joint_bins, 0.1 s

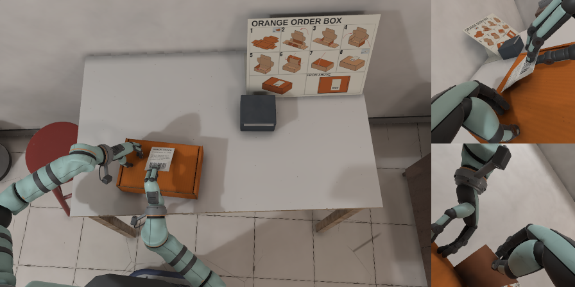R joints 21 11 -46 108 -58 -56 86, 505 -6 141, 90 5 -43, 42 13 90, 0, tips 12 33 104, 18 43 104, 4 42 105. L joints 56 45 -48 97 79 -63 41, 542 75 92, -8 -23 -97, -82 57 -6, 27, tips 13 -19 104, 18 -59 105, 4 -59 105. Torso joints 227. Base. Camera 186 -262 1326, 34 6 -94, 12 -99 -3

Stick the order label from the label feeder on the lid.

130 127 130 129 132 128 124 0 128 128 128 128 128 128 128 128 128 128 128 128 128 128 128 128 88 128 128 128 128 128 128 128 128 128 128 128 128 128
